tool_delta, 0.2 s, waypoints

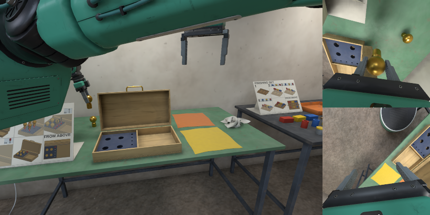R 130 16 527, 0 100 0, -87 0 50, 110. L -459 249 967, 24 97 6, -21 -1 98, 48. Base. Camera 494, -1 30 95, 100 2 0

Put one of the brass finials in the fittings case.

R500499501500500500500 L475422484497502488494 B500500500
